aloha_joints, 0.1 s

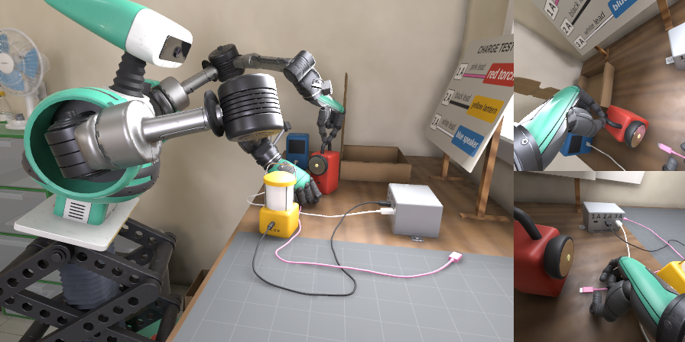R joints 123 13 -111 109 -121 89 -19, 544 35 2, 34 29 -89, 62 -79 -2, 13, tips 17 27 107, 17 67 108, 6 44 74, -10 41 66, -22 40 59. L joints 141 27 -109 94 78 -90 79, 614 117 156, -4 20 -98, -94 -33 -3, 0, tips 13 -39 124, 17 -53 124, 6 -44 70, -10 -41 62, -22 -40 56. Torso joints 104. Base. Camera 363 -823 351, 5 95 -29, 100 -6 -1
[2.463, 0.479, -1.899, 1.648, 1.356, -1.571, 1.370, 0.00, 0.013, -0.039, 0.124, 0.017, -0.053, 0.124, 0.006, -0.044, 0.070, -0.010, -0.041, 0.062, -0.022, -0.040, 0.056, 2.155, 0.218, -1.931, 1.904, -2.112, 1.562, -0.324, 0.14, 0.017, 0.027, 0.107, 0.017, 0.067, 0.108, 0.006, 0.044, 0.074, -0.010, 0.041, 0.066, -0.022, 0.040, 0.059, 0.104, 0.000, 0.000, 0.000]

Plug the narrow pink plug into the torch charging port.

[2.449, 0.482, -1.908, 1.654, 1.360, -1.564, 1.375, 0.00, 0.016, -0.049, 0.120, 0.018, -0.045, 0.122, 0.006, -0.044, 0.067, -0.010, -0.041, 0.060, -0.021, -0.041, 0.054, 2.163, 0.221, -1.921, 1.900, -2.101, 1.564, -0.335, 0.14, 0.017, 0.027, 0.107, 0.017, 0.067, 0.108, 0.006, 0.044, 0.074, -0.010, 0.041, 0.065, -0.022, 0.040, 0.059, 0.104, 0.000, 0.000, 0.000]
